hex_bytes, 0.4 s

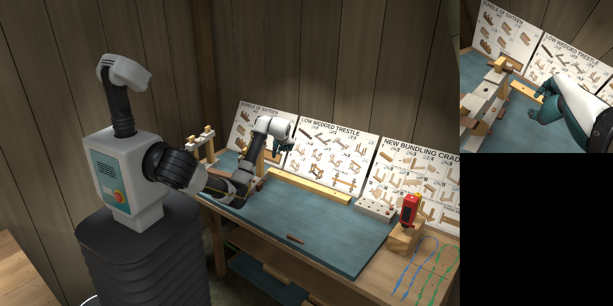R 161 719 1330, -24 95 19, 59 -2 81, 15, tips 15 26 124, 15 68 126, 7 43 74, -10 40 66, -21 39 59. Base. Camera 960, -3 47 88, 100 7 0

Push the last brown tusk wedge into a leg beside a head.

3F238F97B80C54E7F3D98800800800800800800800800800800800800800800800800800800
